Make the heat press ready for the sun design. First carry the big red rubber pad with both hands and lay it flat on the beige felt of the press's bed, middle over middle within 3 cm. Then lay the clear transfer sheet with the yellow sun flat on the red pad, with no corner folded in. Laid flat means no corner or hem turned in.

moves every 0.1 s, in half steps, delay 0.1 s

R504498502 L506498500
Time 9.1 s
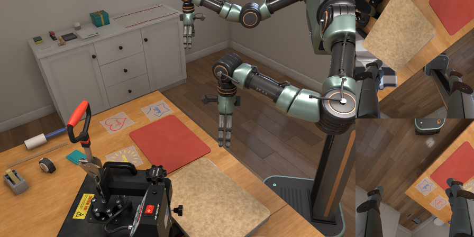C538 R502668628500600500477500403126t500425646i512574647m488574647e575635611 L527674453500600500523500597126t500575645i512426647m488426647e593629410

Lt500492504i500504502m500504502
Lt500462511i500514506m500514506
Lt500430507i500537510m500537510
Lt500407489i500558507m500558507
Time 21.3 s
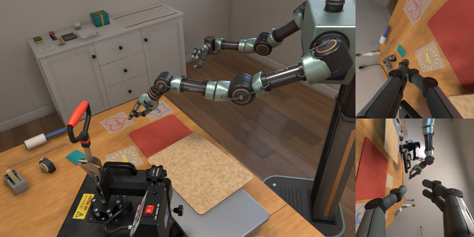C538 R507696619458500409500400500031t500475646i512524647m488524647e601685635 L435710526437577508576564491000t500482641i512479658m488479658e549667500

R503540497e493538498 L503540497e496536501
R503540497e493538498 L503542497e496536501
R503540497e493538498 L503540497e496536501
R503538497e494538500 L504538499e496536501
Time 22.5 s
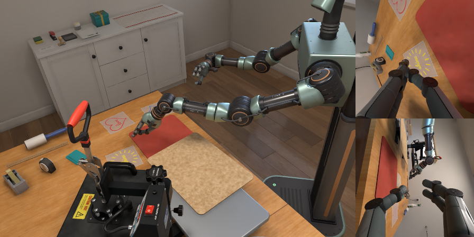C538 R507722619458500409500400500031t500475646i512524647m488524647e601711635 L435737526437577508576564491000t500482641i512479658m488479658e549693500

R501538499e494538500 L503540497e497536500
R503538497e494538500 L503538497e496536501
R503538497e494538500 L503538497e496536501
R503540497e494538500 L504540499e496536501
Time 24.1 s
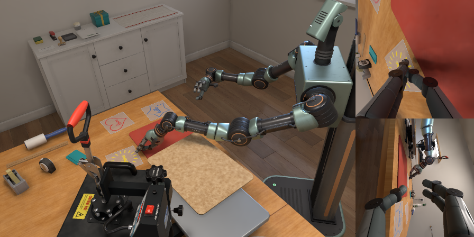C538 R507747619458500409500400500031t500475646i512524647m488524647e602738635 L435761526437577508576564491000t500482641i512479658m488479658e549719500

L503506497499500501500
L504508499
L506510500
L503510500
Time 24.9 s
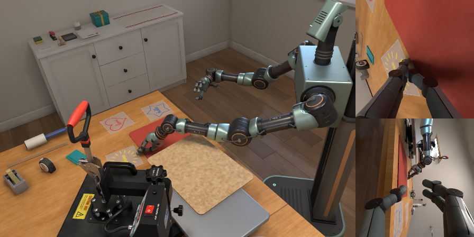C538 R507747619458500409500400500031t500475646i512524647m488524647e601738635 L435765526436577508576564491000t500482641i512479658m488479658e549720500

L503510500t500483486i500507499m500507499
L504512499t500482487i500508499m500509499
L503496497t500482488i500509499m500512498
Lt500481488m500514498
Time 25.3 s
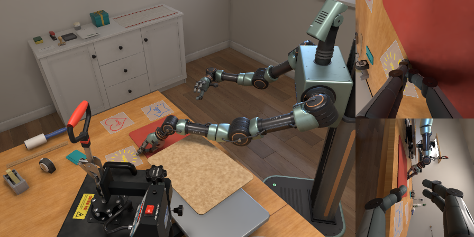C538 R507747619458500409500400500031t500475646i512524647m488524647e601738635 L435766527435576508575565491000t500482641i512479658m488478658e549719500

Lt500482488i500510499m500516497
Lm500513498
Lt500483488i500512498m500516498
Lt500480485m500513498
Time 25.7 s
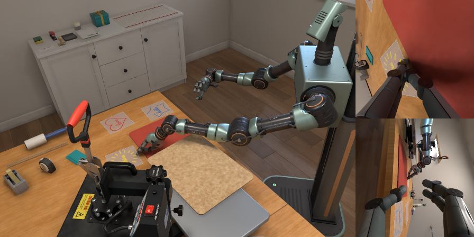C538 R507747619458500409500400500031t500475646i512524647m488524647e601738635 L435766526436577508576564491000t500479642i512477658m488479658e549719500

L507498502t500481487i500511499m500513498
L513496505499500496500t500482487i500512499
L524496511499500493500i500513498
L533492518498500489500t500483488i500513498
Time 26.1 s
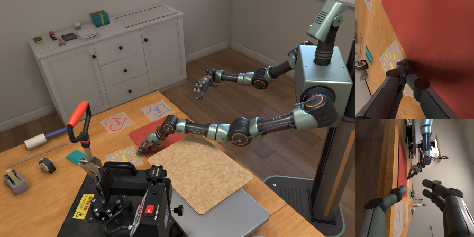C538 R507747619458500409500400500031t500475646i512524647m488524647e601738635 L436766527437577508577563491000t500478643i512476658m488477658e550720500

L543494523498502483500i500514498
L548496529498502480500
L548498529498500480500t500484488m500513498
L550498531498500480500t500484487
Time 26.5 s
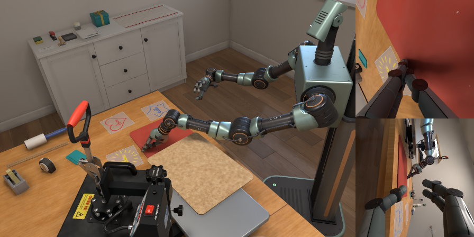C538 R507747619458500409500400500031t500475646i512524647m488524647e601738635 L443764531445583507582556489000t500479644i512476658m488477658e551721503

L551498529498500480500t500485488
L551500529498502480500t500483486i500513498m500513499
L547500528498502480500t500482485m500512499
L543500526497500481500t500483485
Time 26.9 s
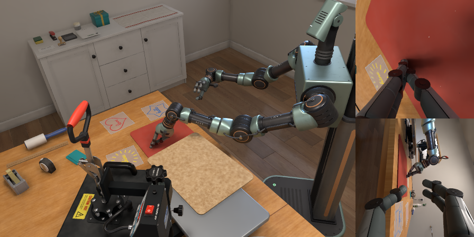C538 R507747619458500409500400500031t500475646i512524647m488524647e601738635 L452763537455589506589545489000t500479643i512477658m488477658e553721507

L535502520498500486500t500484486i500512499m500512499
L525502512499500487500t500484485
L518504508t500483484m500511499
L511504503t500484485m500510499
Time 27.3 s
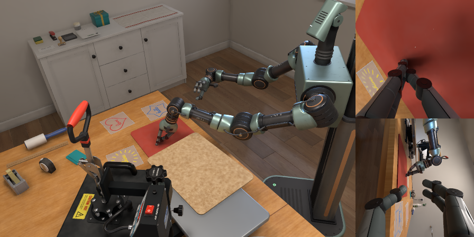C538 R507747619458500409500400500031t500475646i512524647m488524647e601738635 L459763541464593504592536488000t500478642i512476658m488476658e553720510

Lt500482482i500512499
Li500511499m500511499
Lt500483482
L503498497t500485485i500510499m500510499
L499484496500502500500
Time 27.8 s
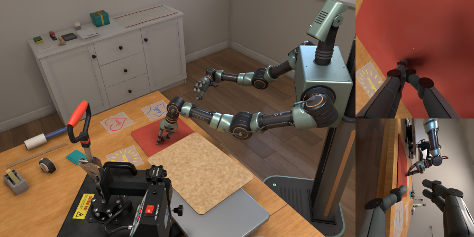C538 R507747619458500409500400500031t500475646i512524647m488524647e601738635 L459763542465594504593535488000t500478641i512476658m488476658e553720510

L481480482501504507500
L455484465503504519500t500485486i500509499m500509499
L436496453506506524500t500485485
L431504449506506527500t500484484m500508499
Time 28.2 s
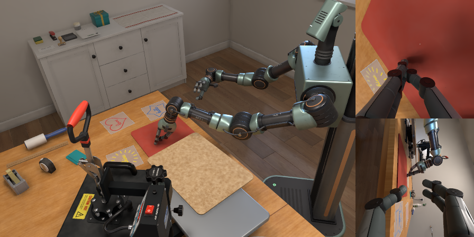C538 R507747619458500409500400500031t500475646i512524647m488524647e601738635 L455760539460592506591540487000t500480641i512477658m488477658e552719508

L434510452505506526500t500485485
L441520456503506524500t500485484
L452520465503506521500t500484483
L473514479504502513500t500485484
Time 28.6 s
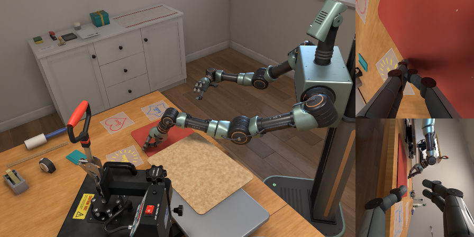C538 R507747619458500409500400500031t500475646i512524647m488524647e601738635 L440763530445583510582556485000t500481641i512479658m488479658e549719501

L489506488
L497500494500500503500
hold
Lt500484485
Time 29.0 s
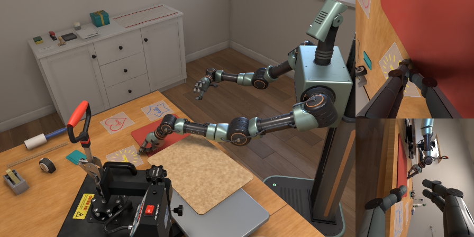C538 R507747619458500409500400500031t500475646i512524647m488524647e601738635 L436765527441580512578561485000t500482640i512480658m488480657e548718499

hold
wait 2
L503496500t500483484
Lt500486486
L503496500t500484485
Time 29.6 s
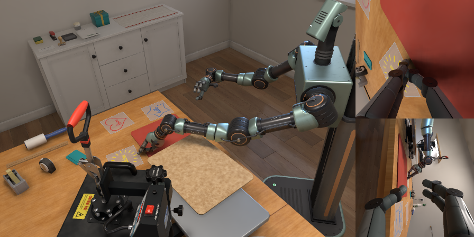C538 R507747619458500409500400500031t500475646i512524647m488524647e601738635 L436765527441579512578561484000t500482640i512480658m488480657e548718499

Lt500485486
hold
Lt500483485
L503502497
L502506496501500501500
L503510494
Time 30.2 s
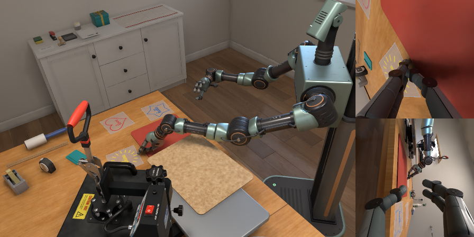C538 R507747619458500409500400500031t500475646i512524647m488524647e601738635 L436765527441579512578561484000t500482641i512480657m488480657e548718499

L503512494t500484487i500506499m500507499
L504498499t500484488i500507499m500509499
Lt500483488i500508499m500512498
Lt500482488i500509499m500513498
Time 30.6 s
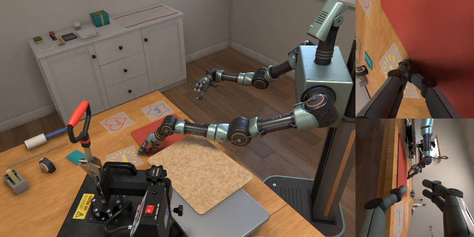C538 R507747619458500409500400500031t500475646i512524647m488524647e601738635 L436765527439579512577562485000t500481641i512480657m488480657e548718499

Lt500483489m500514497
L504498499m500516496
Lt500484489m500518495
Lt500481486i500512498
